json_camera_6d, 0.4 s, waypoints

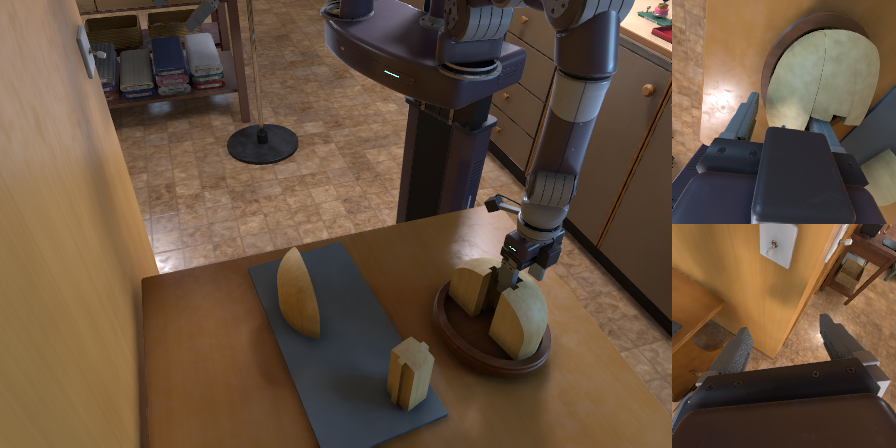R -365 -477 1174, -63 77 -6, -76 -61 21, 94. L 341 104 957, 3 74 67, -86 36 -36, 68. Base. Camera 816, 1 -76 -65
{"right": {"position": [-0.365, -0.477, 1.174], "rotation": [-0.128, -0.177, -0.976, -0.765, -0.609, 0.211], "gripper": 0.094}, "left": {"position": [0.341, 0.104, 0.957], "rotation": [0.511, 0.566, -0.647, -0.859, 0.362, -0.362], "gripper": 0.068}, "base": [0.000, 0.000, 0.000]}

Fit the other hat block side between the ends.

{"right": {"position": [-0.365, -0.478, 1.174], "rotation": [-0.128, -0.179, -0.976, -0.765, -0.608, 0.212], "gripper": 0.094}, "left": {"position": [0.316, 0.041, 0.904], "rotation": [0.500, 0.569, -0.653, -0.865, 0.352, -0.357], "gripper": 0.081}, "base": [0.000, 0.000, -0.001]}
